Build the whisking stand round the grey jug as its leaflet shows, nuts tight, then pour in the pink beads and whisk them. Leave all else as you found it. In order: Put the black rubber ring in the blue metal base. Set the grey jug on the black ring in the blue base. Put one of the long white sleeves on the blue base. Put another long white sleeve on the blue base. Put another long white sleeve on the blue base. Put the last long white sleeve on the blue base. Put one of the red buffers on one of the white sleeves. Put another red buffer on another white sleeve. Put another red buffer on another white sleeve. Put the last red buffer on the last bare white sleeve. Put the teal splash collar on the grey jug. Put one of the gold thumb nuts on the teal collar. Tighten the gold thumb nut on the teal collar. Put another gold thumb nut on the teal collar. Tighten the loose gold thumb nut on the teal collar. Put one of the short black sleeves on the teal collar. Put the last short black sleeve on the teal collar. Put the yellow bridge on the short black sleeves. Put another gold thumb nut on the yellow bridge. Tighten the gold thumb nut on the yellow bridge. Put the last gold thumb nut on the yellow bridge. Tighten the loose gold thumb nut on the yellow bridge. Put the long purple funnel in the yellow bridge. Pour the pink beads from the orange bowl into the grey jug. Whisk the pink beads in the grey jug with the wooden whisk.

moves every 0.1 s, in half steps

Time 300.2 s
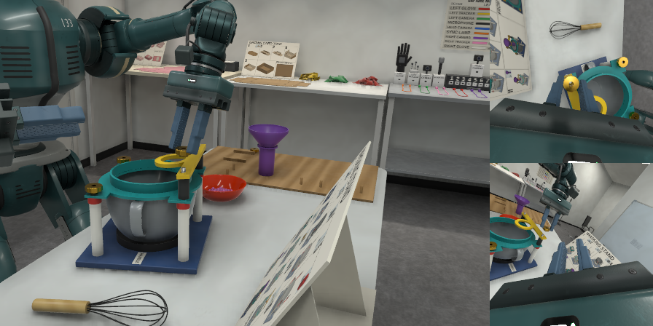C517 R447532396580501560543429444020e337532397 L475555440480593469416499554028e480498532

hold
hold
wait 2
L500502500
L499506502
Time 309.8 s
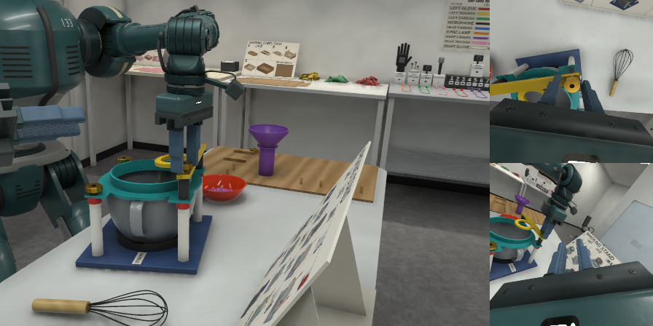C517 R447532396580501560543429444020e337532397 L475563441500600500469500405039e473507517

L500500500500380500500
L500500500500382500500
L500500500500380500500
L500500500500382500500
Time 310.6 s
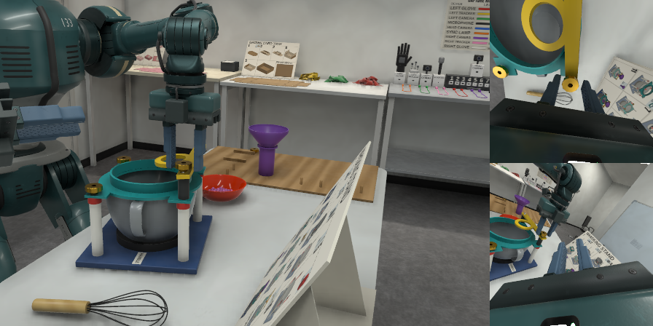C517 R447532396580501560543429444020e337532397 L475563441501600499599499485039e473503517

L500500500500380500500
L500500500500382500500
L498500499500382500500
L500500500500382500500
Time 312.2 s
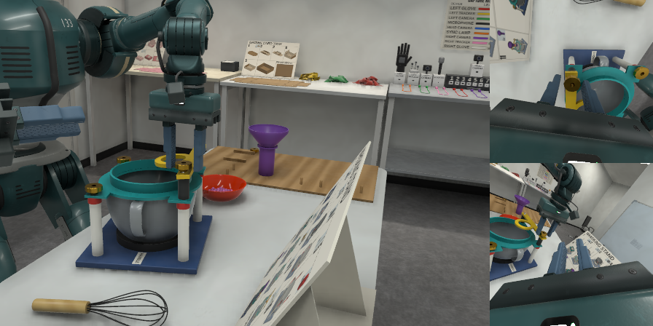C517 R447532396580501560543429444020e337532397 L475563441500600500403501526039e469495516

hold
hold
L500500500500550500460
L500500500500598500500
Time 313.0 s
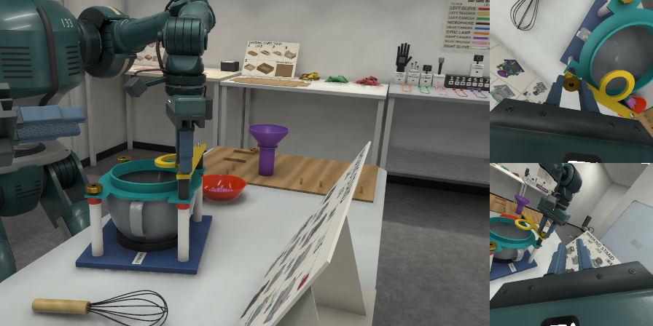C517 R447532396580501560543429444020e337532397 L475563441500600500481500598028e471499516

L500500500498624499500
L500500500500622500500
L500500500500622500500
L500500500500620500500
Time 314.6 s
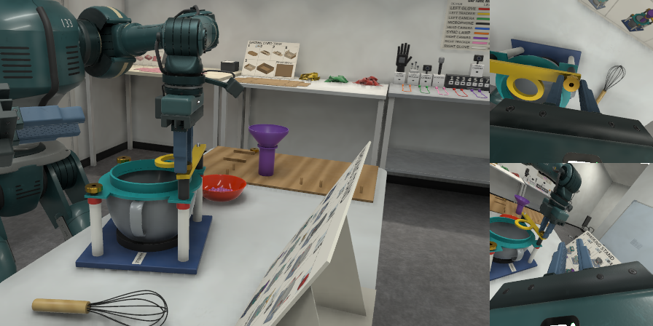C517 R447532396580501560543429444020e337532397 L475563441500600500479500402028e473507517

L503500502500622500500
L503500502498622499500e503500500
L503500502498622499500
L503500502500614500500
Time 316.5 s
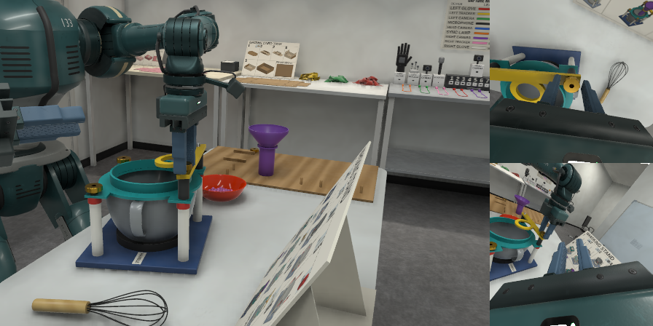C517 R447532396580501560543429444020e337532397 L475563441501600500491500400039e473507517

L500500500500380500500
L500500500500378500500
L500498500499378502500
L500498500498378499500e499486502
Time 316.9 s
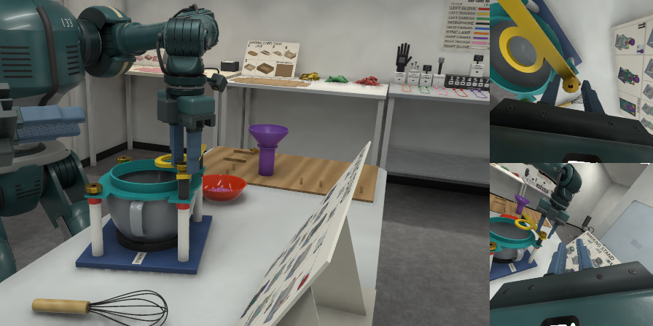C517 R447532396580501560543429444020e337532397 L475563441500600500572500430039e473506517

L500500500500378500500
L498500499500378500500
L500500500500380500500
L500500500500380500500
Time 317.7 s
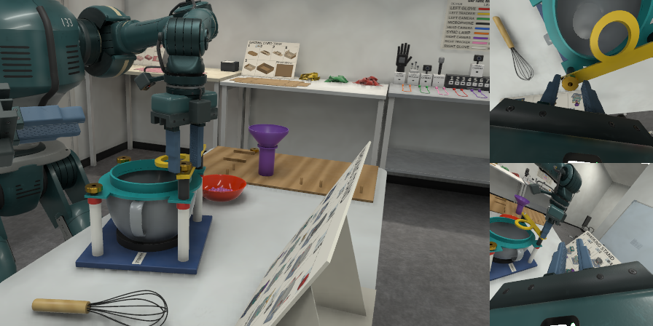C517 R447532396580501560543429444020e337532397 L475563441501600500554500584039e472502517

L500500500500380500500
L498500499500380500500
L500500500500380500500
L500500500500378500500
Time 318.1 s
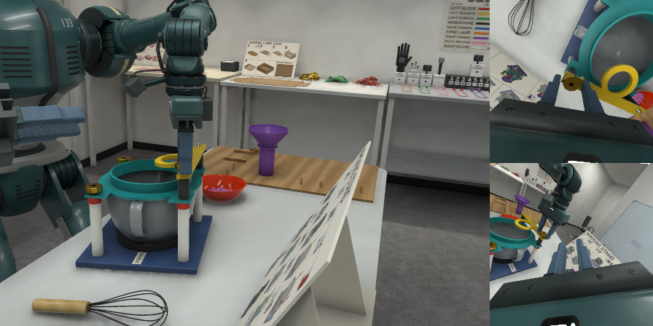C517 R447532396580501560543429444020e337532397 L475563441501600500469501595039e471499516

L500500500500378500500
L500500500500376500500
L500500500500386500500
L499500502500428500500
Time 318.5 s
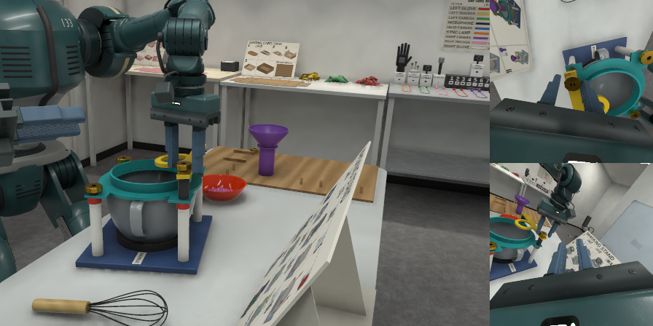C517 R447532396580501560543429444020e337532397 L475563441501600500407501538039e470497516

hold
L500500500500496500500
hold
L500500500500508500460
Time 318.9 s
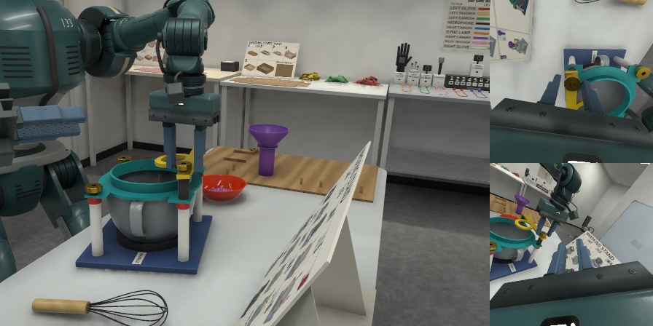C517 R447532396580501560543429444020e337532397 L475563441501600500404501526039e470497516

L501500498500550500500
L501500498500594500500
L504500498500616500500
L502500497500622500500
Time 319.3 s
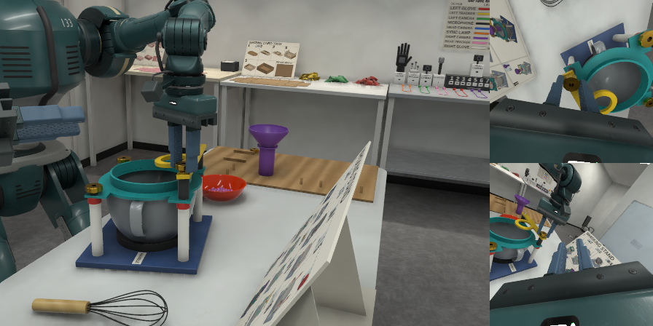C517 R447532396580501560543429444020e337532397 L475563441501600500432501573029e471499516

L502500497497624500500
L502500497497624500500
L501500496498622499500
L501500496498624499500
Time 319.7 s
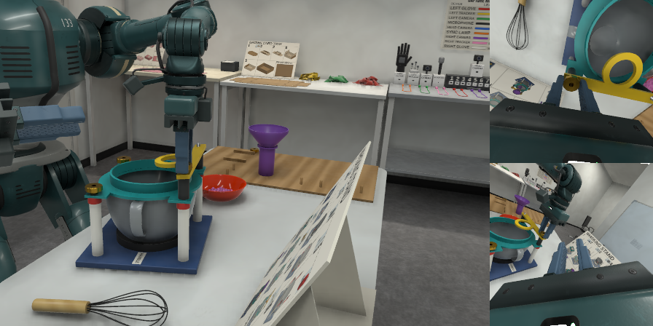C517 R447532396580501560543429444020e337532397 L475563441500600500515500599029e472502516

L501500496497624500500
L499500494497622500500
L498500496497622500500e502504501
L498500496497622500500
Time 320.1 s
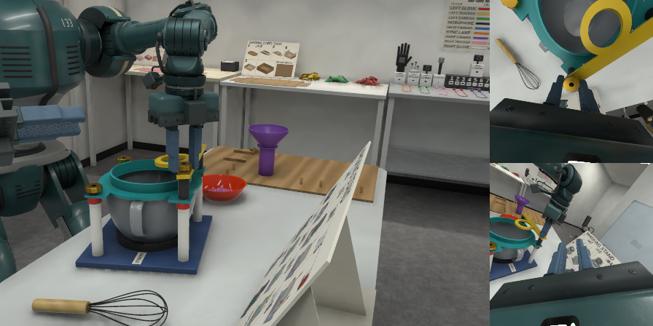C517 R447532396580501560543429444020e337532397 L475563441500600500586500551029e472503516

L497500498497622500500
L497500498499622502500
L496500499499624502500
L497500500499624502500
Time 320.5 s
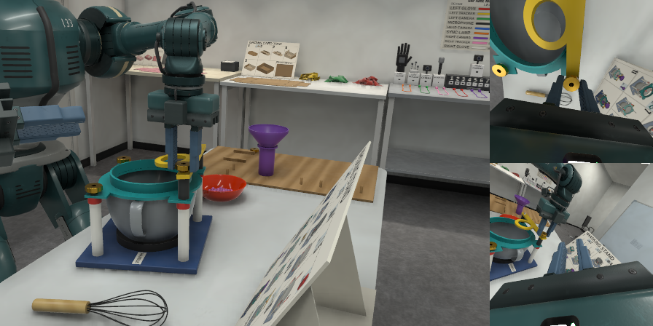C517 R447532396580501560543429444020e337532397 L475563441501600500594500465029e472505516

L497500500499622502500
L496500502499624502500
L498500503500624503500
L498500503502624501500
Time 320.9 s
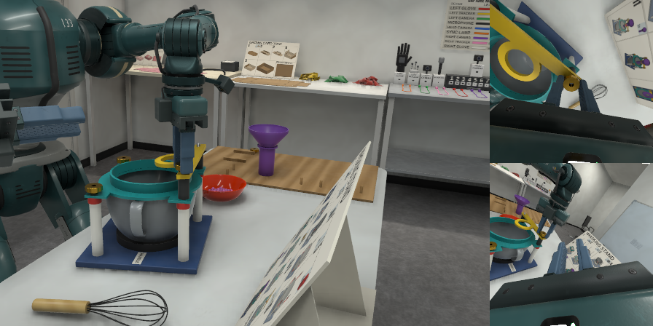C517 R447532396580501560543429444020e337532397 L475563441501600500532500405029e473507517

L500500503500622500500
L500500503500622500500
L502500504500622500500
L502500504500622500500e502496501
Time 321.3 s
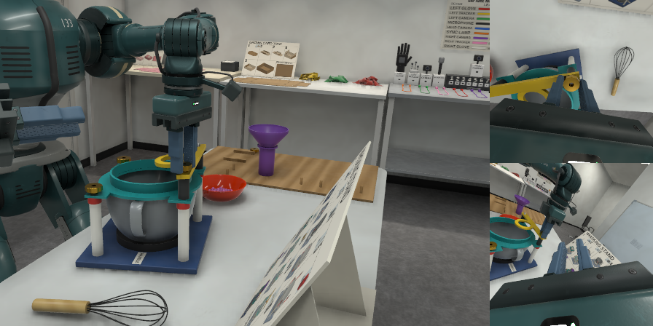C517 R447532396580501560543429444020e337532397 L475563441501600500446500416029e474508517

L503500502500620500500
L503500502500612500500
L503500502500574500500
hold
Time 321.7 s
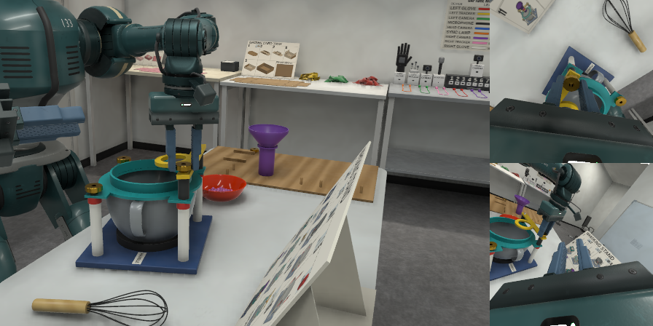C517 R447532396580501560543429444020e337532397 L475563441501600500403501475029e474508517

hold
hold
L503500502500450500514
L504500501500400500511
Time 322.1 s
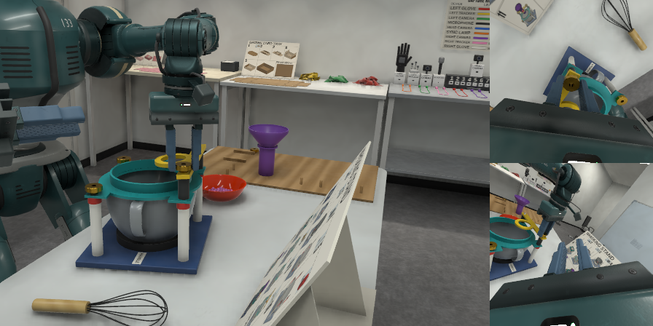C517 R447532396580501560543429444020e337532397 L475563441501600500406501465030e474508517

L504500501500378500500
L500500500500378500500
L498500499500378500500
L500500500500378500500
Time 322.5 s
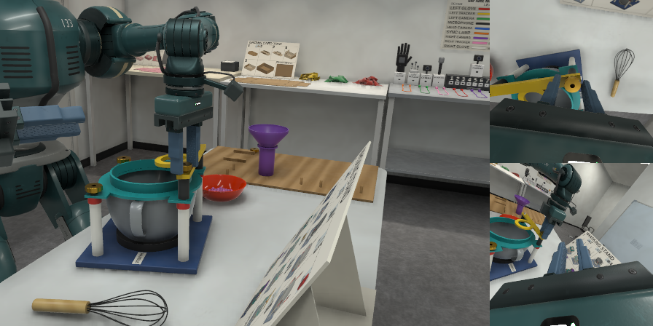C517 R447532396580501560543429444020e337532397 L475563441501600500468501405040e473507517

L501500498500378500500
L501500498500378500500
L500500500498378499500
L500500500498378499500
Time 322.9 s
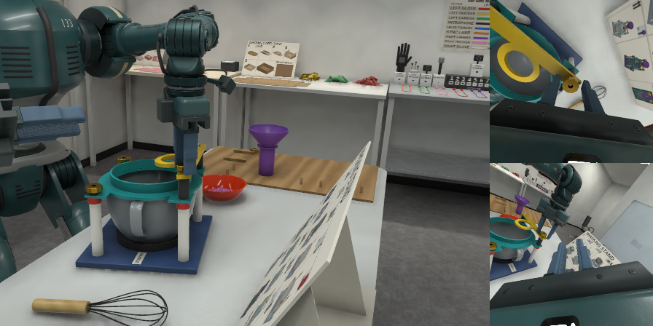C517 R447532396580501560543429444020e337532397 L475563441501600500553500415040e473507517

L500500500500378500500
L500500500500378500500e497486500
L500500500500378500500
L499498502500380500500
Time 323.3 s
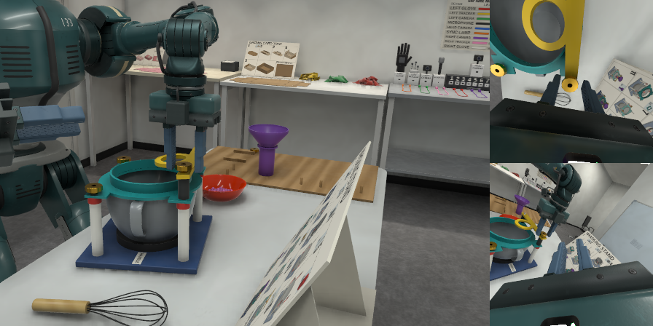C517 R447532396580501560543429444020e337532397 L475563441501600500597499478040e473504517

L500500500500380500500
L500500500500378500500
L500500500500378500500
L500500500500378500500
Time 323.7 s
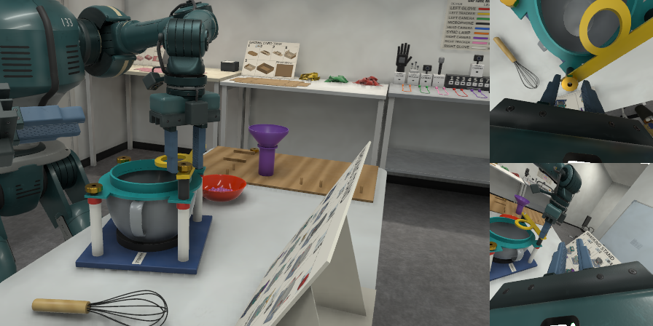C517 R447532396580501560543429444020e337532397 L476563441501600500572500570040e472503517

L498500499500378500500
L500500500500378500500
L500500500500378500500
L500500500500378500500e494484498
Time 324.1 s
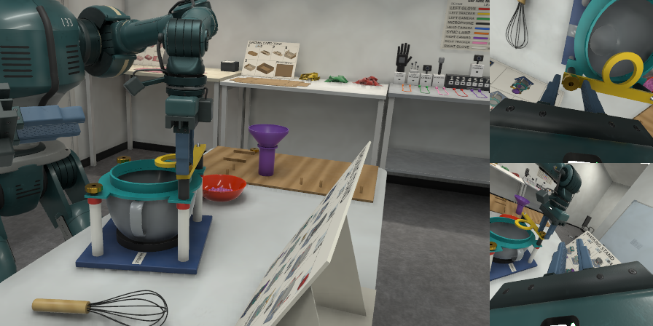C517 R447532396580501560543429444020e337532397 L475563441500600500492500600040e472501517

L500500500500378500500
L500500500500378500500
L500500500502378501500
L500500500502386501500
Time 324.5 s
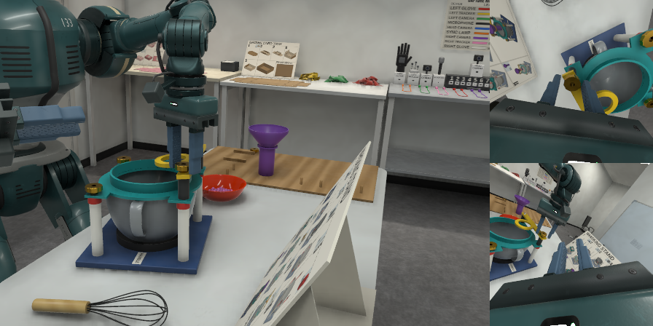C517 R447532396580501560543429444020e337532397 L475563441501600500417501556040e471498516

L500500500500426500500
hold
L500500500500496500500
hold
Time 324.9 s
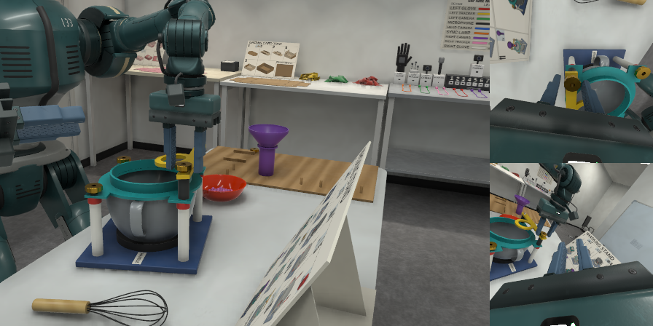C517 R447532396580501560543429444020e337532397 L475563441501600500404501527040e470497516

L500500500500508500460
L500500500500550500500
L500500500500594500500
L504500498500618500500
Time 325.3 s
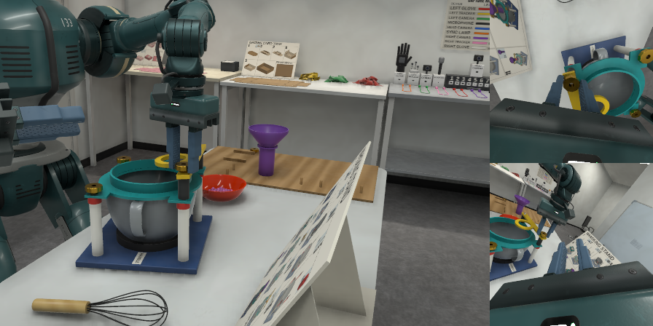C517 R447532396580501560543429444020e337532397 L475563441500600500418500557029e471499516

L502500497500622500500
L502500497500622500500
L502500497500624500500
L501500496500624500500
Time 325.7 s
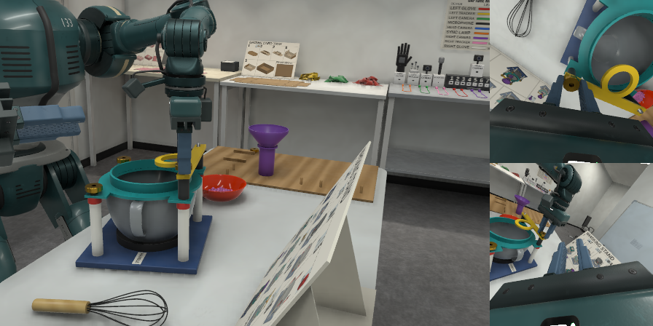C517 R447532396580501560543429444020e337532397 L475563441501600500493500600029e471501516

L500500497499622502500
L500500497499620502500
L498500496499620502500
L497500498497624500500e502500501
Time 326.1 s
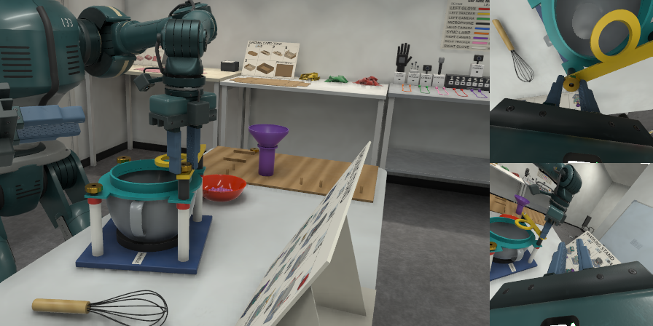C517 R447532396580501560543429444020e337532397 L475563441501600501573499568029e472504516

L497500498497622500500
L496500499499624502500
L496500499499622502500
L497500500499622502500
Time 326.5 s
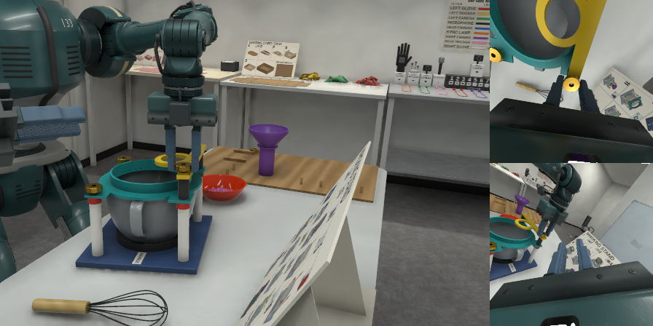C517 R447532396580501560543429444020e337532397 L475563441501600500599499487029e472504516

L496500502499622502500
L496500502500622500500
L498500503502622501500
L498500503502622501500
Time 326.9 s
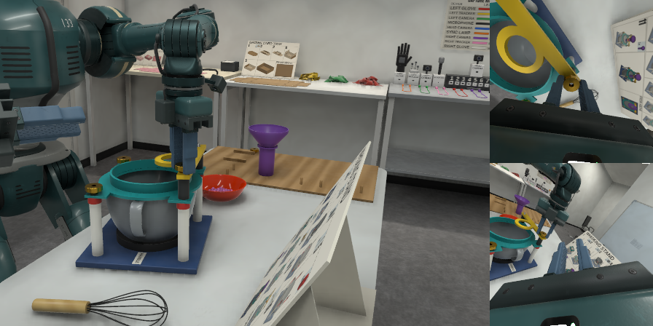C517 R447532396580501560543429444020e337532397 L475563441501600500552499415029e473506517

L499500504502624501500
L499500504502622501500
L501500506502622501500
L502500504502622501500
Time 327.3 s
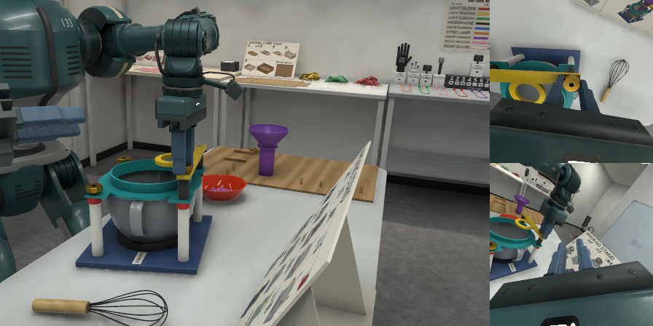C517 R447532396580501560543429444020e337532397 L475564441501600499467500406029e474508517

L502500504500624500500
L505500504501622498500
L505500504501612498500
L505500504501572498500
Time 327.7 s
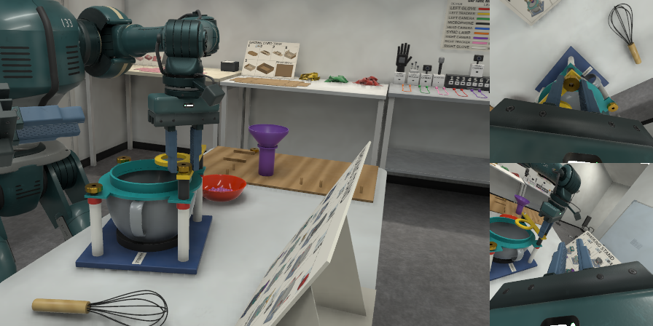C517 R447532396580501560543429444020e337532397 L475564441500600499407500464029e474509517

L503500502501528498500
hold
hold
L503500502501452498515e499490502
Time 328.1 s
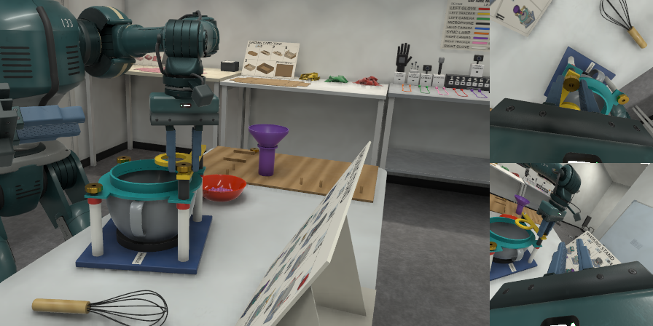C517 R447532396580501560543429444020e337532397 L475564441500600499403500477029e474510517

L503500502501404498511
L502498501500382500500
L501500498500382500500
L501500498500382500500
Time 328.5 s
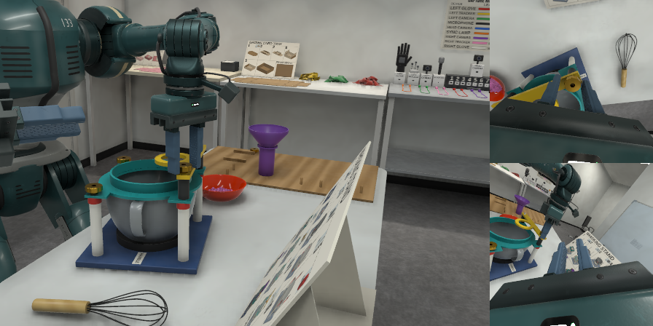C517 R447532396580501560543429444020e337532397 L475563441501600500437500422040e474508517

L500500500500382500500
L500498500500380500500
L500500500500380500500
L500500500500382500500
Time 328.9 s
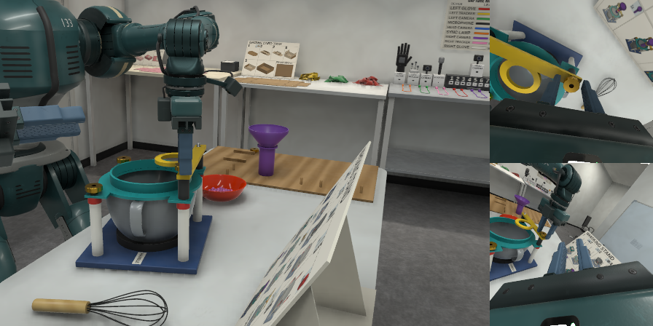C517 R447532396580501560543429444020e337532397 L475563441501600500529500404040e473507517

L500500500500382500500
L500500500500382500500
L500500500501384498500
L500500500500382497500e497486500
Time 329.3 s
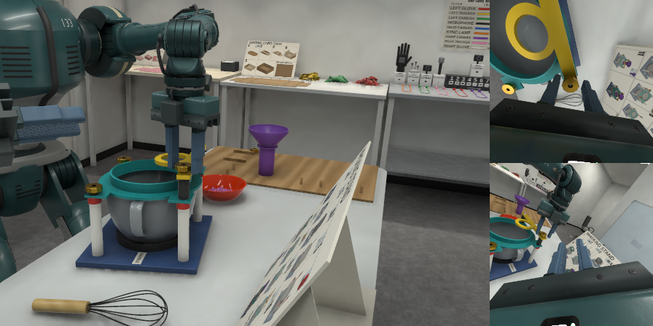C517 R447532396580501560543429444020e337532397 L475563441501600500591500458040e473506517

L500500500498382499500
L500500500497380500500
L502500501500380500500
L500498500500382500500
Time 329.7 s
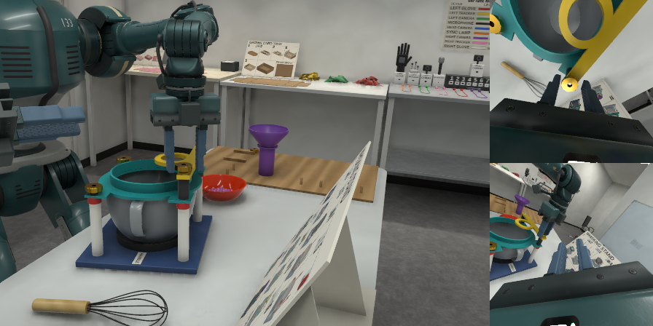C517 R447532396580501560543429444020e337532397 L476563441501600500590499543040e473504517

L498500499500384500500
L500500500500382500500
L500500500500382500500
L500500500500382500500
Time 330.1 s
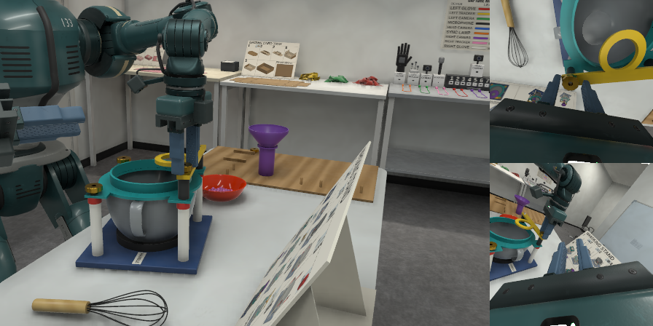C517 R447532396580501560543429444020e337532397 L475563441501600500527500596040e472502517

L500500500500382500500e494484498
L500500500500382500500
L500500500500390500500
L500500500500430500500
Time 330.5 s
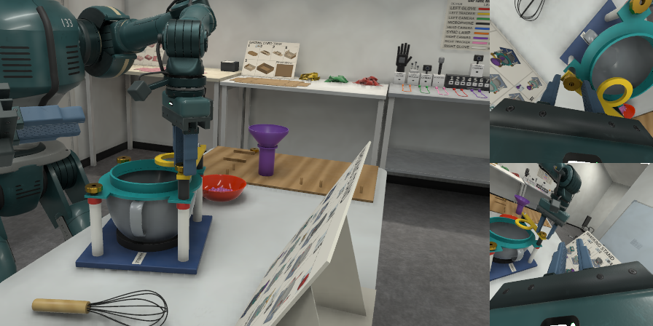C517 R447532396580501560543429444020e337532397 L475563441501600500447500585040e471500516

L500500500500472500500
hold
hold
L500500500500548500460
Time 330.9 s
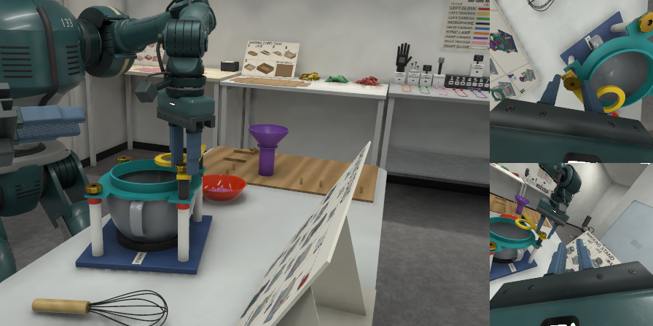C517 R447532396580501560543429444020e337532397 L475563441501600500437500577040e471499516

L501500498500596500500
L500500497500618500500
L500500497498618499500
L500500497498620499500
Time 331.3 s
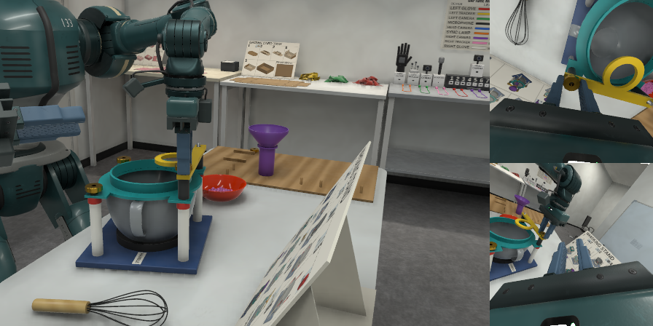C517 R447532396580501560543429444020e337532397 L475564441501600500508500600029e472502516

L500500497500618500500
L500500497500618500500
L497500498500618500500
L497500498500620500500
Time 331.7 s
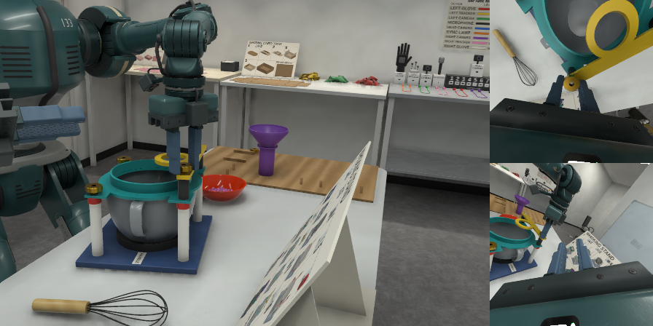C517 R447532396580501560543429444020e337532397 L475564440501600500581499559029e472504516

L497500498500618500500
L497500500500618500500
L497500500500618500500
L497500500500618500500
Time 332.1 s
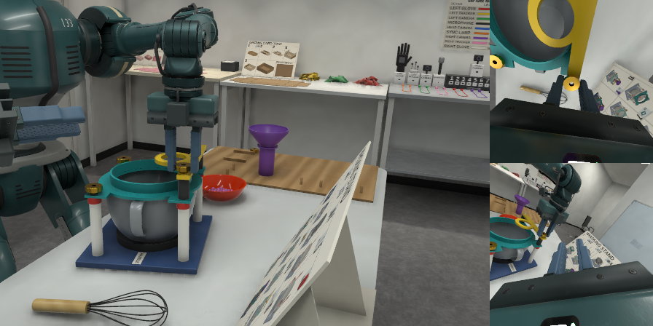C517 R447532396580501560543429444020e337532397 L475564440501600499597499477029e473506516

L497500500500618500500e500500500
L496500502500620500500
L498500503500620500500
L498500503500618500500
